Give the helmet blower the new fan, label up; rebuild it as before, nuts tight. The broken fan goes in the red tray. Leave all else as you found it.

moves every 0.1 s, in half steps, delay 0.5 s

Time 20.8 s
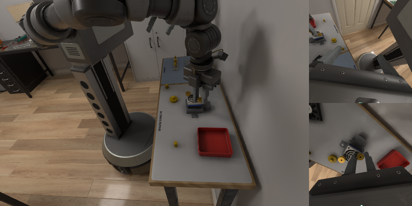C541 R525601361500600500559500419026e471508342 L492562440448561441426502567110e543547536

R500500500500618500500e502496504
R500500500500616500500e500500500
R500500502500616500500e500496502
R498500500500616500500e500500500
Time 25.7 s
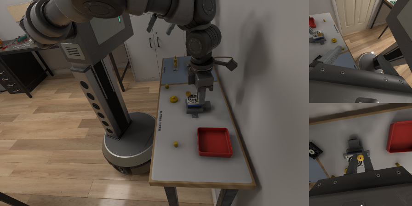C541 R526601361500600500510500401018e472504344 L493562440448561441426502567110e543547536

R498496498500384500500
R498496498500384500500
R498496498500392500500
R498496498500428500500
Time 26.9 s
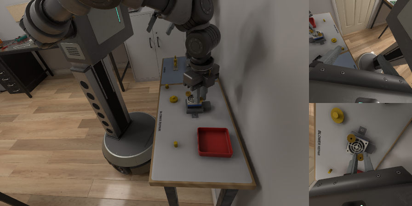C541 R525601361500600500586500550018e472499347 L492562440448561441426502567110e543547536

R500500502500570500500
R498500500500604500500
R498500500500616500500
R500500498500616500500
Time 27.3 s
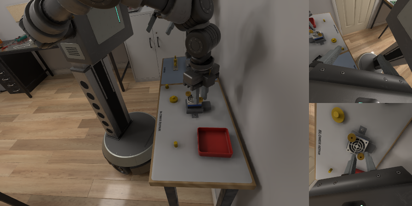C541 R525600360500600500586500551026e472499347 L492562440448561441426502567110e543547536

R500502500500616500500
R500500500500618500500
R498500500500618500500
R498500500500616500500
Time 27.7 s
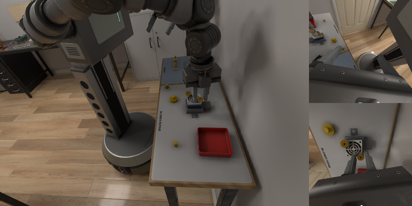C541 R525600361500600500600500500026e472502345 L492562440448561441426502567110e543547536

R500500500498616500500
R500500500500616500500e502502502
R500500500500616500500e500494502
R500500500500618500500e500496502
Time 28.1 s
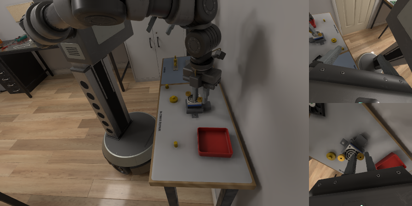C541 R525601361500600500567500426026e471508342 L492562440448561441426502567110e543547536

R500500500500616500500e500502500
R500500500500616500500e500502500
R500500500500616500500e500496502
R500500500500618500500
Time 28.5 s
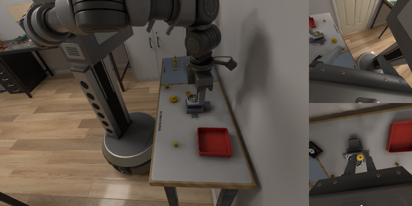C541 R525601361500600500490500400026e471511341 L492562440448561441426502567110e543547536

R500500500500616500500e500500500
R498500500500618500500
R498500500500618500500e500498500
R498500500500616500500e502500502
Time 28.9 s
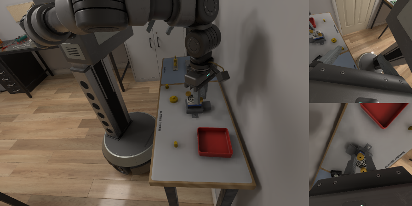C541 R525601361500600500420500441026e471511341 L492562440448561441426502567110e543547536

R500500502500616500500e500490504
R500500502500616500500
R500500500500618500500e500500500
R500500498502618500500
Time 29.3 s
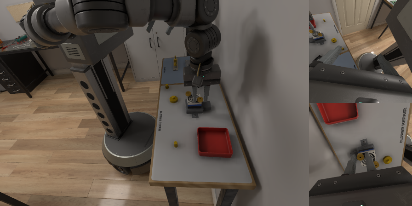C541 R525601361500600500402500520026e471512340 L492562440448561441426502567110e543547536

R500500500502616500500e500498500
R498500500500618500500
R500500500500616500500e500508498
R500500500500592500500
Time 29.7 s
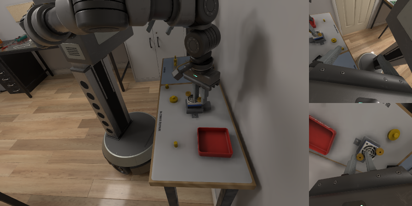C541 R525601361500600500449500586026e471511341 L492562441448561441426502567110e543547536

R500500500500548500500
R500500500500514500500
hold
R500500500500500500474
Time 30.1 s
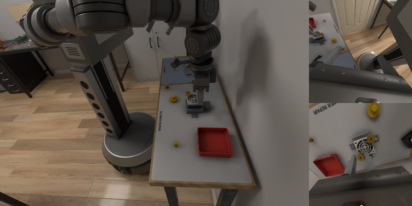C541 R525601361500600500530500596026e471512340 L492562440448561441426502567110e543547536

hold
hold
hold
hold
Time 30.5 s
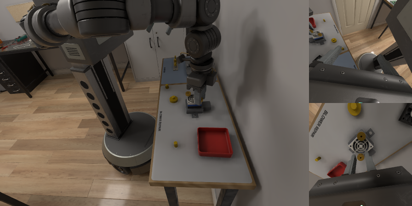C541 R525601361500600500558500581026e471514340 L492562440448561441426502567110e543547536

hold
R498498500500452500500
R498498500500406500500
R498498500500384500500
R498496500500384500500e500472510
R498496500500384500500
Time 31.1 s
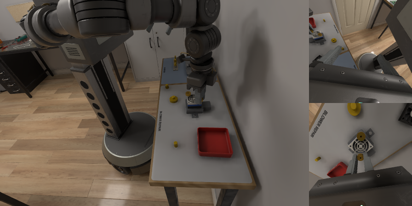C541 R525601361500600500558500581018e471514340 L492562440448561441426502567110e543547536

R498496500500382500500
R498496500500382500500e501470514
R498494500500382500500
R498494500500382500500e500482508
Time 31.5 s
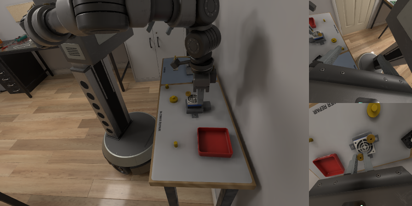C541 R525601361500600500509500600018e471512340 L492562440448561441426502567110e543547536

R498494500500384500500
R498494500500386500500e500496502
R498494500500384500500e500500500
R498494500500382500500e500498500
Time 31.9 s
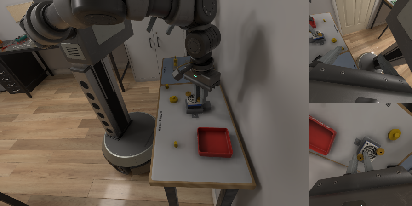C541 R525601361500600500433500574018e471506343 L492562440448561441426502567110e543547536

R498494500500382500500e500500500
R498494500500382500500
R498494500498384500500e498496500
R498494500498384500500e500502498
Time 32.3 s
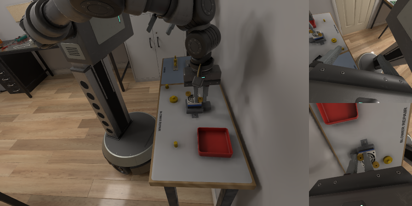C541 R525601361500600500400500500018e471504344 L492562440448561441426502567110e543547536

R498494500500384500500
R498494500500384500500e500498500
R498494500500382500500
R498494500500382500500e498498498
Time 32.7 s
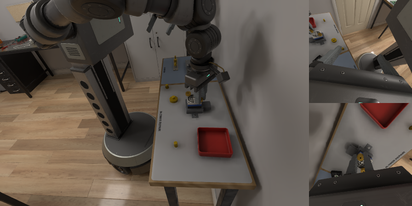C541 R526601361500600500434500425018e471504344 L492562440448561441426502567110e543547536

R498494500500384500500e498500498
R498494500500384500500e498496500
R498494500500384500500e498496500
R498494500500382500500e498496500
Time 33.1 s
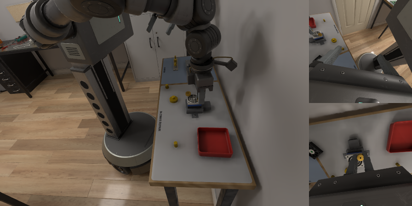C541 R526601361500600500511500401018e471504344 L492562440448561441426502567110e543547536

R498494500500384500500e498498498
R498494500500384500500
R498494500500390500500
R498494500498428500500
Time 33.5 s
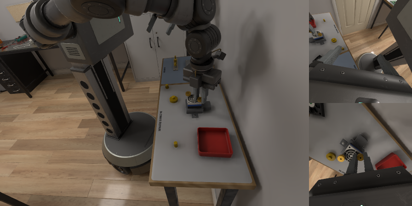C541 R525601361500600500581500441018e471503344 L492562440448561441426502567110e543547536

hold
R498494500500494500500
hold
hold
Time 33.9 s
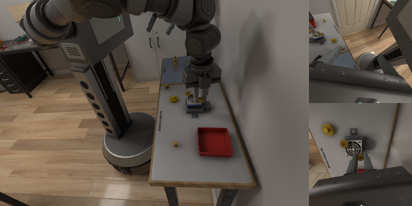C541 R525601361500600500598500521018e471503345 L492562440448561441426502567110e543547536

R498494500500502500510
R498494500500502500508
hold
hold
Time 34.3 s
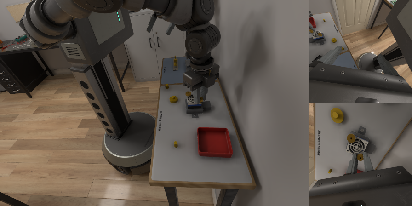C541 R525601361500600500586500550018e472501346 L492562440448561441426502567110e543547536

R500502500500506500500
R500502500500540500500
R500502500500580500500
R500500500500600500500
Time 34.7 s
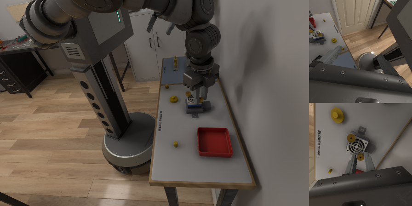C541 R525600361500600500587500550027e472501346 L492562440448561441426502567110e543547536

R498502500500604500500
R500500500500604500500
R500500500500604500500
R500500500500604500500
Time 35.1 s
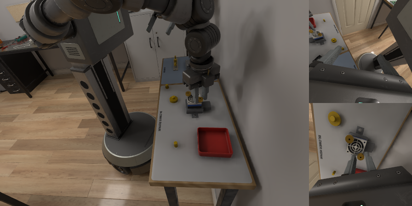C541 R525600361500600500594500533026e471501345 L492562440448561441426502567110e543547536

R498502500500604500500
R500500500500604500500
R500500500500604500500e500506498
R500500500500604500500
